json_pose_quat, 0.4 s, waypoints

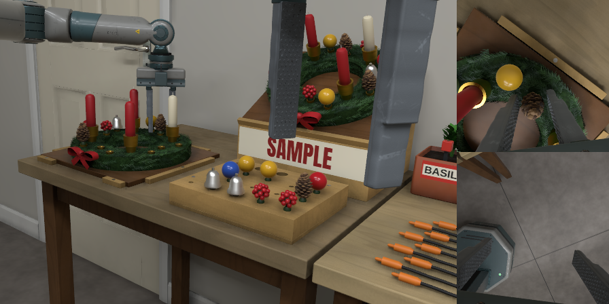R 456 -392 269, 0 0 -100, 0 -100 0, 128. L 573 566 66, 0 -1 -100, 97 -24 0, 44. Base. Camera 244 -697 358, 38 89 -26, 92 -38 4
{"right": {"position": [0.456, -0.392, 0.269], "rotation": [0.000, -1.000, 0.000, 0.001], "gripper": 0.128}, "left": {"position": [0.573, 0.566, 0.066], "rotation": [0.001, 0.788, 0.615, -0.003], "gripper": 0.044}, "base": [0.000, 0.000, 0.000]}

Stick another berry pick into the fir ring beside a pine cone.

{"right": {"position": [0.456, -0.393, 0.269], "rotation": [0.001, -1.000, 0.000, 0.001]}, "left": {"position": [0.576, 0.533, 0.186], "rotation": [-0.001, 0.787, 0.617, 0.000]}}
